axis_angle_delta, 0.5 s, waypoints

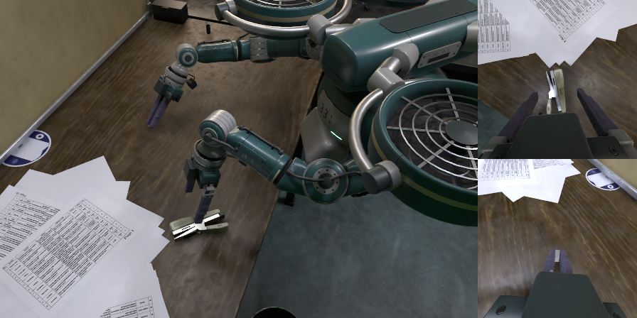R 444 -433 27, 63 14 -76, 23 -97 1, 9. L 449 -48 98, 29 -4 -96, -12 -99 0, 80. Camera 576 462 834, -28 -60 -75, -90 43 0

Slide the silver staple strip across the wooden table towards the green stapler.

right position: -6.3 3.3 -1.3; rotation: 0.02 0.01 1.00 15.9; gripper: 0.6
left position: 0.0 0.0 -0.1; rotation: 0.39 -0.87 0.30 0.1
